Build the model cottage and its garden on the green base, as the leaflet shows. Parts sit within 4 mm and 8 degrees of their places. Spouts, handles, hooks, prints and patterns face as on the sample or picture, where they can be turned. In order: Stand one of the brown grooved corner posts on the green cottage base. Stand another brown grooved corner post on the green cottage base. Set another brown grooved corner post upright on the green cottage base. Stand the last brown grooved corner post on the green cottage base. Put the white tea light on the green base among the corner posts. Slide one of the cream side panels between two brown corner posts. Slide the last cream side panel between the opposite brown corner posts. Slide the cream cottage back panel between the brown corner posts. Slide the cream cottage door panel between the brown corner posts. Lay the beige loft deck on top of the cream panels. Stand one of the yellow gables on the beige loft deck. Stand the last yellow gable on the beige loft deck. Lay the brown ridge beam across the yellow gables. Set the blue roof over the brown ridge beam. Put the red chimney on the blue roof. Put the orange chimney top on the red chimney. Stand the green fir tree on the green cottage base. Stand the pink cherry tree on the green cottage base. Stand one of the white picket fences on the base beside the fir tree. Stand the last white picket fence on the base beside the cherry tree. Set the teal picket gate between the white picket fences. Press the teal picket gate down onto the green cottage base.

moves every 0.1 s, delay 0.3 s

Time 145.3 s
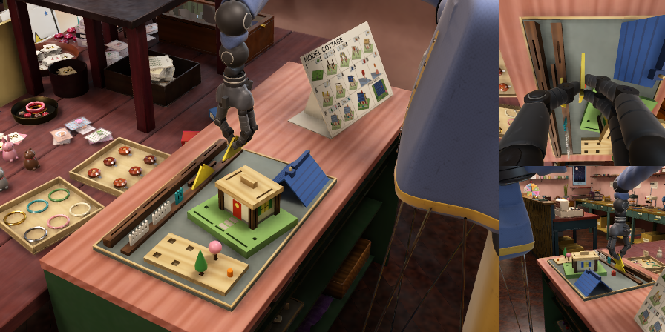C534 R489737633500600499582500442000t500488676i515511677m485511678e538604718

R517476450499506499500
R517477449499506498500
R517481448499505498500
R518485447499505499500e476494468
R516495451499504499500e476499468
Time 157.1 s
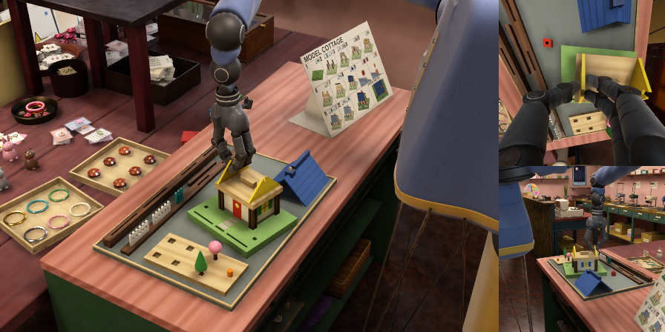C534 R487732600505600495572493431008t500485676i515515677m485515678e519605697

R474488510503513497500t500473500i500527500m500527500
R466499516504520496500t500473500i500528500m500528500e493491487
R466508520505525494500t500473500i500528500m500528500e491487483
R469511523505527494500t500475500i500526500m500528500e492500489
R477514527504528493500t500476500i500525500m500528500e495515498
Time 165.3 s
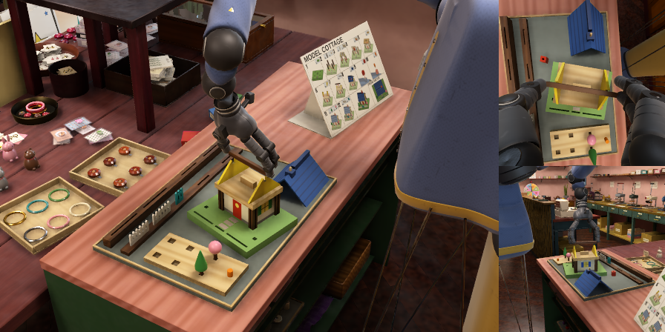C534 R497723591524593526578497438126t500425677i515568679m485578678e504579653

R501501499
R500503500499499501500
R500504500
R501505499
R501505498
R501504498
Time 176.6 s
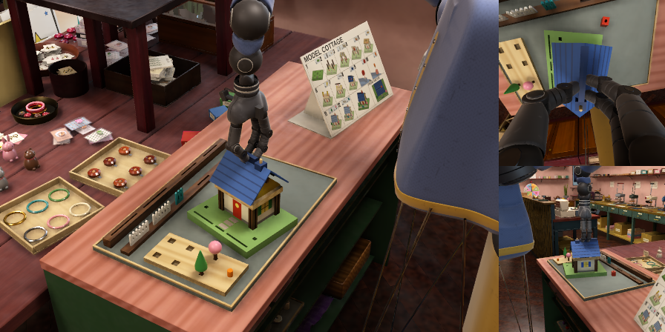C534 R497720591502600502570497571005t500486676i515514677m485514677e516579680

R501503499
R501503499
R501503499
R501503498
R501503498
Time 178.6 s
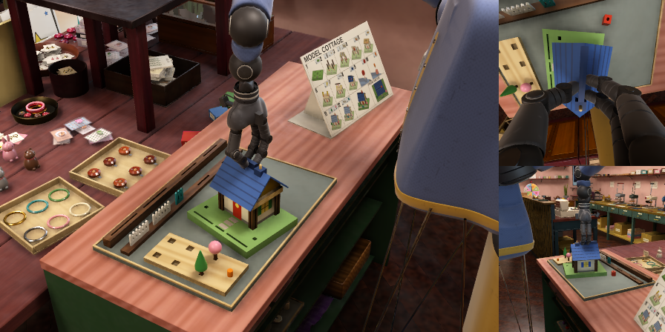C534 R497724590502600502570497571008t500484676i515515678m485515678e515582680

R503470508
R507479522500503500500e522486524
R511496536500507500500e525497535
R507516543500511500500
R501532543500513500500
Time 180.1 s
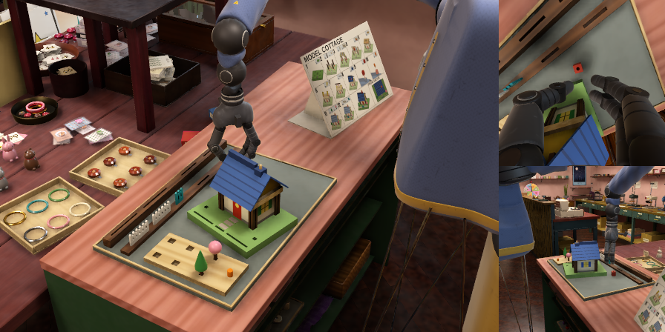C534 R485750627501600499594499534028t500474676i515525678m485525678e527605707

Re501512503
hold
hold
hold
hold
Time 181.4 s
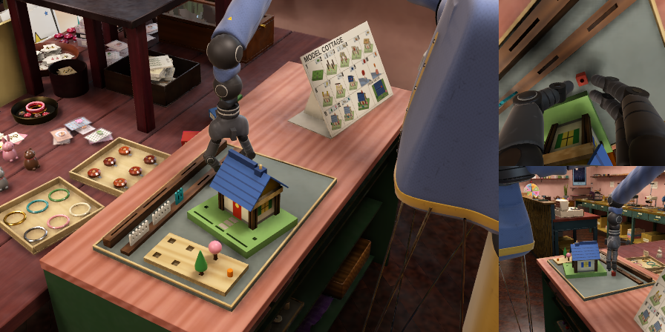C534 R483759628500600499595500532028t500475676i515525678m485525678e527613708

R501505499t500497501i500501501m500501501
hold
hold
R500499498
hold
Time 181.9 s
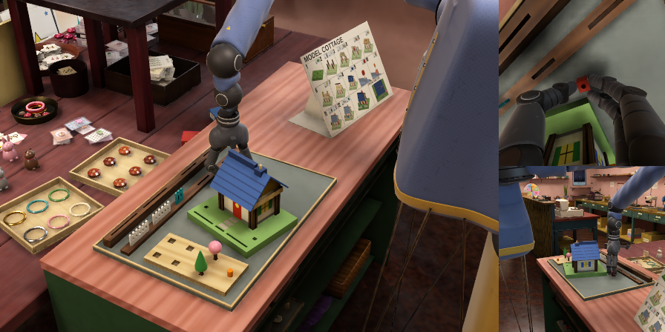C534 R483765629499600500595501532021t500478676i515522678m485522678e526616707

hold
R501499499
hold
R502499499
hold
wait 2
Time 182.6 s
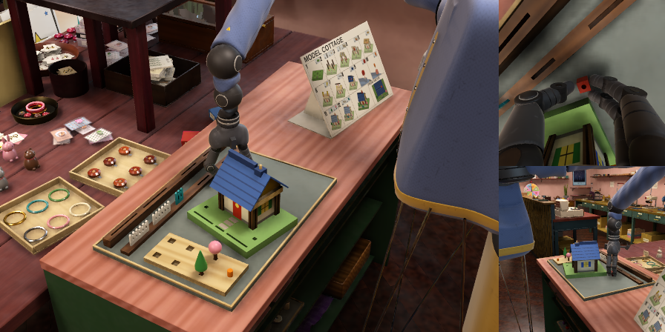C534 R483765628499600500595501532024t500476676i515523678m485523678e526617707

R501499499t500504500i500495500m500495500
R501499500
Rt500504500i500495500m500494500
Rt500504500i500494500m500494500
Rt500501500i500498500m500494500
Rt500499500i500500499m500494500
Ri500500499m500494500
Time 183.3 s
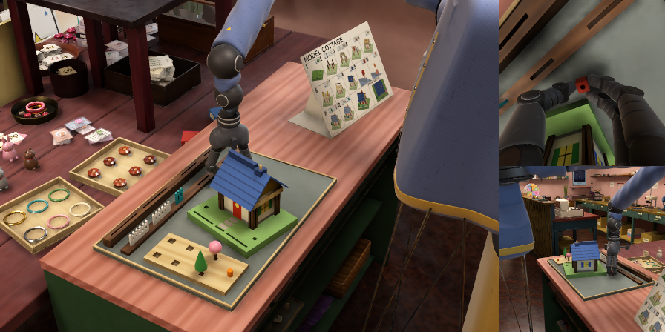C534 R483765629499600500595501532016t500479676i515518678m485517678e526617708

R501498499m500494500
R501495499t500503499i500497499m500498499
R501491498t500508497i500494498m500497497
R502480498t500509497i500493498m500496497
R503469497
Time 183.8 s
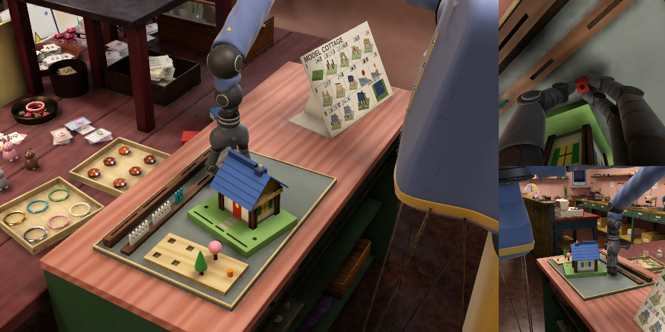C534 R483765629499600500595501532013t500479677i515518678m485509679e526616708

R506460494i500492497e507474503
R511456491500499499500i500491497e507470501
R518454486t500507498i500490497m500497499e507471499
R523454481501498498500t500508497i500490496m500496498e505472497
R527457476501498498500t500509496i500489496e502472493
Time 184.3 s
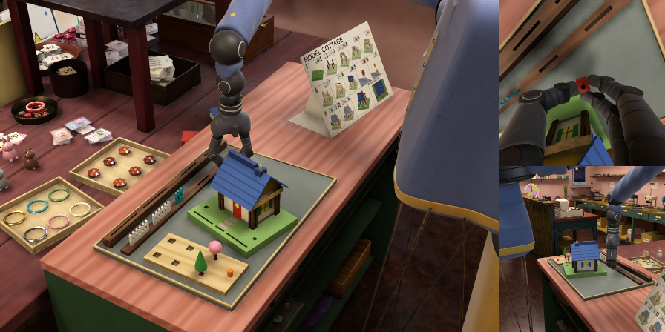C534 R485750627499600500595501532008t500482676i515518678m485507676e529604709

R529461471501498498500t500510497m500496499e498474488
R528467464501497498500e492478483
R524470458t500509497e487480477
R517473453500498498500e482482469
R510475451500497498500e479485463
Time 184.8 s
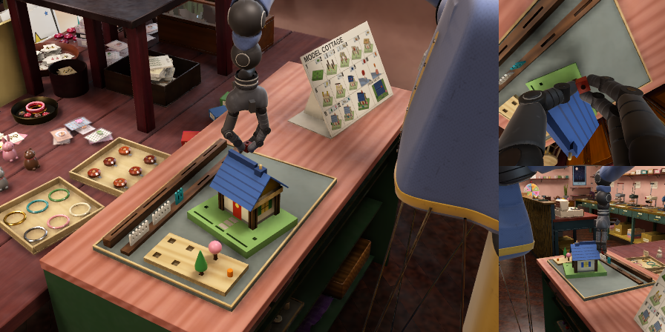C534 R499727616501600501594499535007t500482676i515517678m485506676e529589703

R504479453501498498500e479487464
R500484458500499498500e482492467
R498492466500499499500e485498475
R498498475e488502481
R499504484e491507489
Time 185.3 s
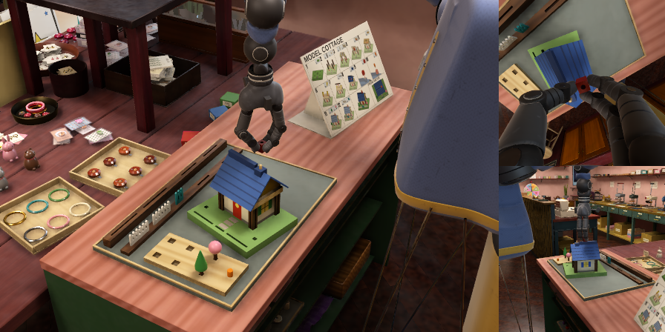C534 R506714591503600502592496539007t500482676i515517678m485506677e518580683

R500506492e495507497
R501504496
R501501498i500488495m500498499
hold
hold
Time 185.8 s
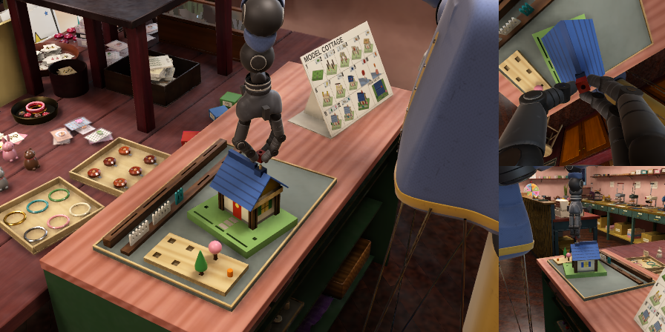C534 R505715582504600502592496539007t500482676i515517678m485506677e513581676

hold
R501501498499501502500
R501503498499502503500
R501504498
R501504498500501501500
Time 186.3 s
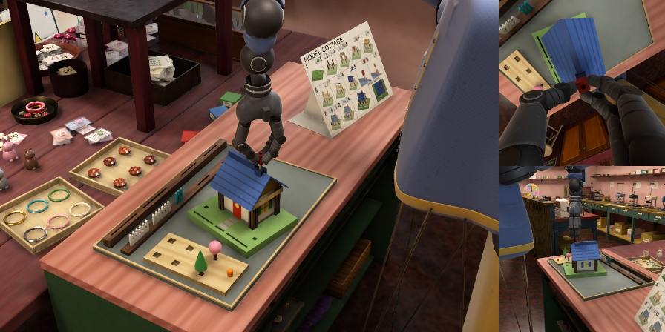C534 R505715582503600502592496539007t500482676i515517678m485507677e513581677

R501504498
R501504499
R501504499
R501504499
R501504498
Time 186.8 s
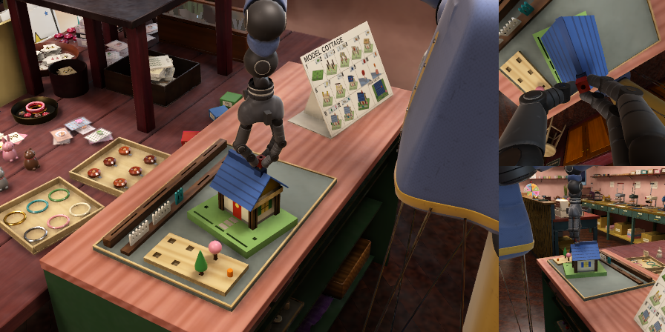C534 R505718582501600501593499537007t500482676i515517678m485507677e513584677

R500504498
R500504499t500510496m500499500
R501504499
hold
hold
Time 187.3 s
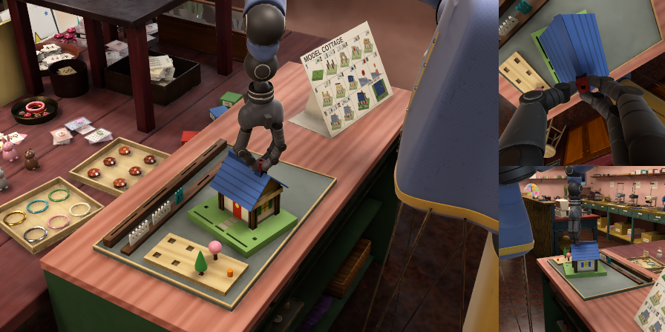C534 R505720582501600501593499537007t500482676i515517678m485506677e512585677

R500499499
hold
R501500499
hold
hold
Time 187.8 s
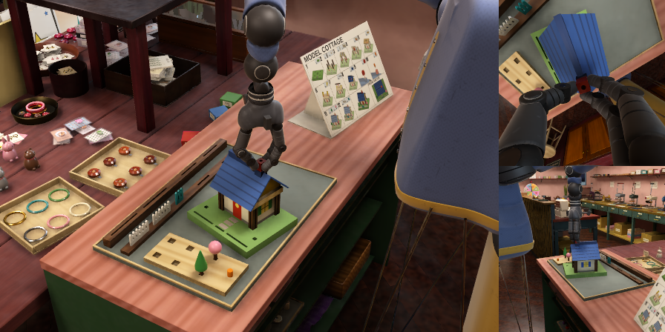C534 R505720582501600501593499537007t500483675i515518677m485507677e512586677

hold
Rt500505499i500492498m500499500
R501499499t500501500i500499500m500499500
R501498499t500499500i500501500m500502500
R501497499t500498500i500503500m500503500
R501492498t500496500i500504500m500505500
R500486498t500493500i500507500m500511500
R500477495t500493500i500505500m500514500
R498473490t500497500i500501500m500512501
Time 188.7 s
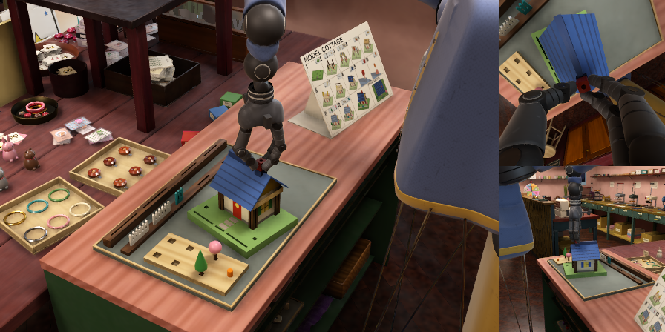C534 R505720582501600501593499537012t500480676i515520678m485509677e512584677

R493483477i500499500
R489499464500501500500e484501469
R486516458500502500500e477514462
R486528458500503500500e475525462
R487535461500503501500e476531464
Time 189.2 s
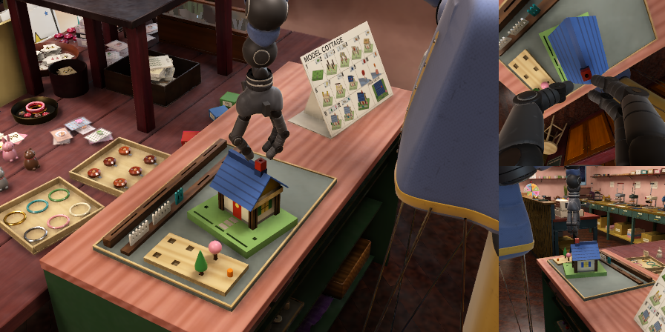C534 R503710575500600501593499537027t500474676i515524678m485523678e511579669

R488536463499503501500e479532465
R489537464499503501500
R489538464499503501500
R489539463499503501500
R489538464500503502500
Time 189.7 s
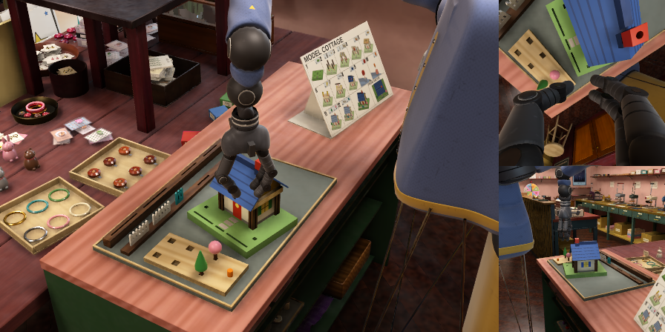C534 R495727554501600501595499532027t500475676i515524678m485524678e498594648

R490535467500502502500
R491530471499502501500e493525473
R493525479
R496520486
R498514491
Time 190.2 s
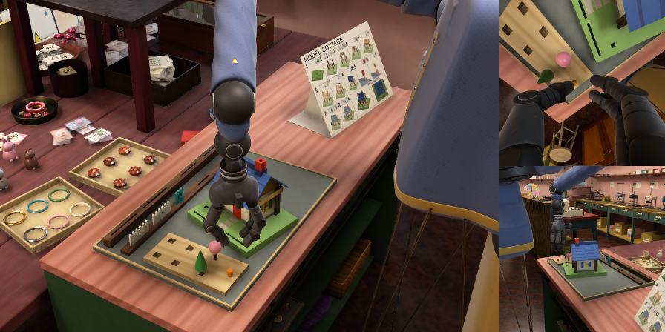C534 R489748535501600500596499527027t500475676i515524678m485524678e492611628

R500509495500501501500
R500504499
hold
R501499500
hold
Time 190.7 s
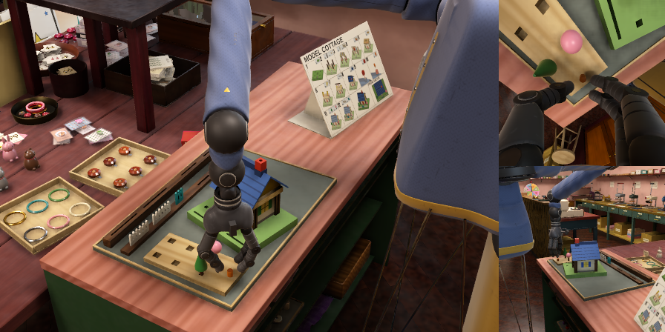C534 R487756529500600500597500526027t500475676i515524678m485524678e490617623

R501500499t500503500i500496500m500496500
R502503499t500504500i500495500m500495500
R502507499499499500500t500504500m500496500
R502510499t500505499i500496499m500495499
R502510500t500501500i500499500m500499500
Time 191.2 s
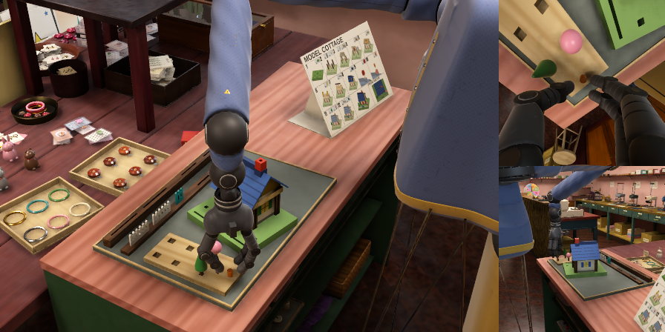C534 R487757529500600500597500526022t500477676i515521678m485521678e490618623

R502507500t500504499i500496499m500496499
R501504499t500499501i500501501m500501501
hold
hold
R500499500i500501500m500501500
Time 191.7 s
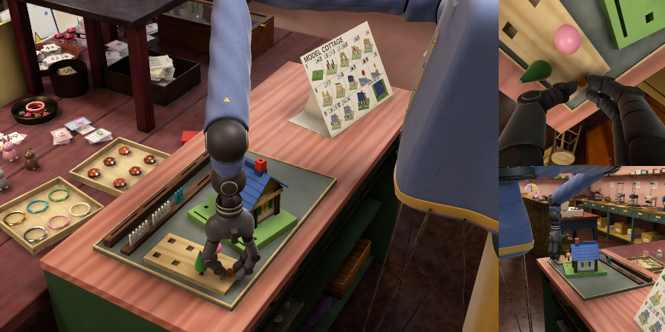C534 R488762529500600499596500526014t500481676i515517677m485517678e490621623

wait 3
Rt500505500i500495500m500494500
hold
Rt500505500i500495500m500494500
Rt500505500i500495500m500494500
Rt500501500i500499500m500494500
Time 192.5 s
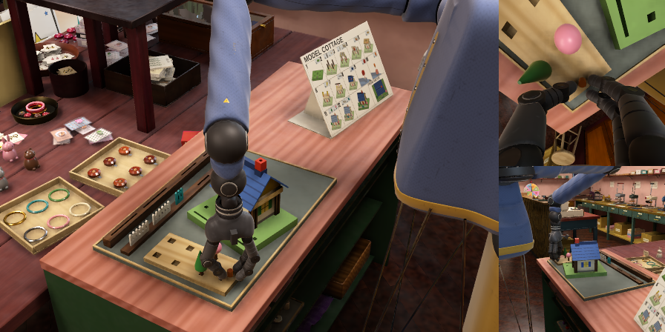C534 R487762529500600499596500526013t500482677i515517678m485517679e490621623

Rt500501499i500498499m500497499
Rt500505498i500495498m500497498
Rt500510496i500492497m500495497
Rt500512495i500489496m500494497
hold
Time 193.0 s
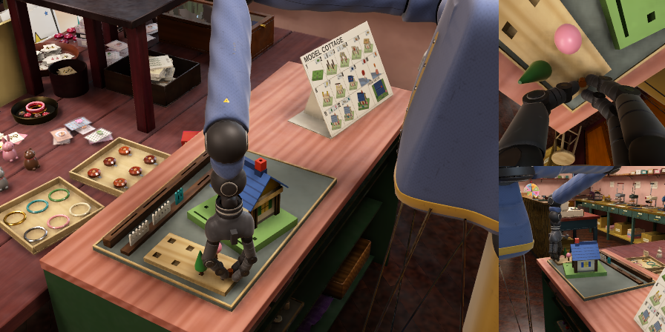C534 R487762529500600499596500526005t500485677i515515679m485509678e490621623

R501495499i500488495
R501489499m500498499
R503481504
R506473511
R509467520e505474522
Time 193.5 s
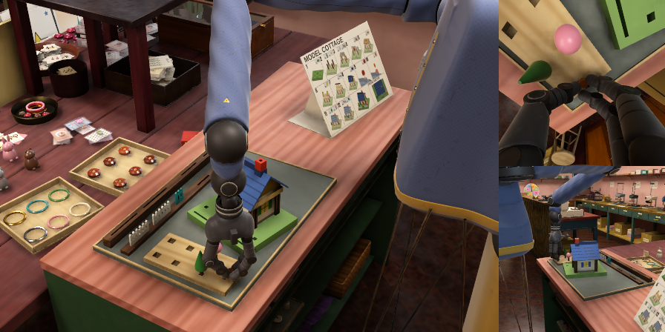C534 R487761529500600499596500526000t500488676i515515679m485503675e490620623

R511464529501500499500
R513460535
R515457539501500498500
R516456541502500498500
R515455540502500498500e518464540
